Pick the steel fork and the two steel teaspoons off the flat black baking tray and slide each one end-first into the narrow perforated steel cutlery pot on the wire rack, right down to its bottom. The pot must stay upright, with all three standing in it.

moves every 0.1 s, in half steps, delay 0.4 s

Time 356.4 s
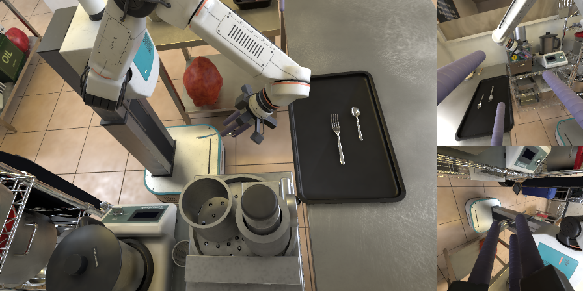C560 R473678359429570498451449429034e443579396 L519646461490507401401497510116e444604568

R447504451485516469500
R449504444485514469500
R453504442483512467500
R458504437481510468500
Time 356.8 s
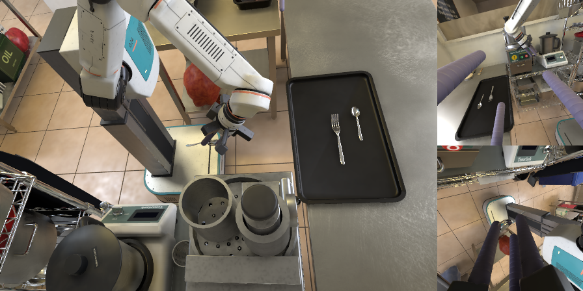C560 R461678352446584504429457444034e428569397 L519646461490507401401497510116e444604568

R462502435483508467500e455488516
R466502435483510467500e478496528
R472500432483510467500e495502533
R476496430483510467500e500504524
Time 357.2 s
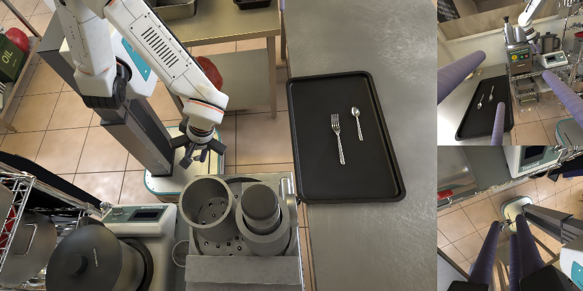C560 R450680341468595499415471457034e413562398 L519646461490507401401497510116e444604568

R476492430483512467500e499502512
R477488428483512467500e500500502
R477486428483512467500e501498492
R479486426483514467500e500498482
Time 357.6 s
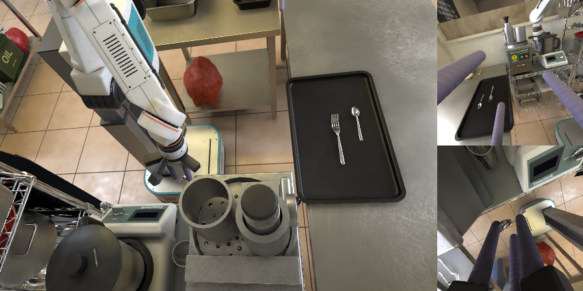C560 R442681326492599489407489466034e405561402 L519645461490507401401497510116e444604568

R481484423481516470500e500498474
R481484421479516472500e501498470
R483482421478516476500e503498468
R488486429478516482500e503500470
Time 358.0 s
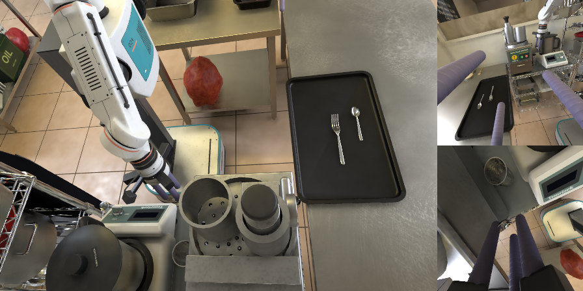C560 R437679311515596477404509475034e404560402 L519645461490507401401497510116e444604568

R495492446481514490500e504500476
R503500468486510495500e507500483
R509502485492506499500e511502493
R508502495496504500500e512504497
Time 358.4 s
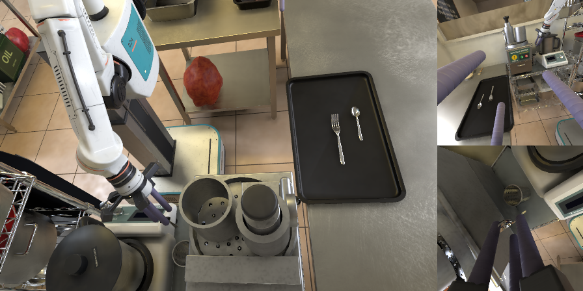C560 R433676294531587461405527484034e403559395 L519646461490507401401497510116e444604568

Re508502499
Re504500500
R498500500e504502500
R498500500e504502500
